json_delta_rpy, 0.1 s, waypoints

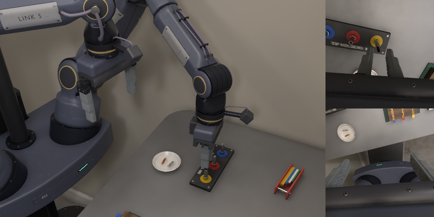R 375 41 305, 0 0 -100, 0 -100 0, 110. L 510 209 82, 4 -11 -99, 31 -94 12, 23. Camera 899 -397 782, -53 60 -60, 77 63 -4

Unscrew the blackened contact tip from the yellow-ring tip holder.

{"right": {"position": {"x": -0.1, "y": 0.1, "z": -0.4}, "rotation": {"roll": 0.0, "pitch": -0.1, "yaw": 0.0}}, "left": {"position": {"x": -0.3, "y": -0.7, "z": -9.8}, "rotation": {"roll": 0.0, "pitch": -0.2, "yaw": 0.1}, "grip": 0.14}}
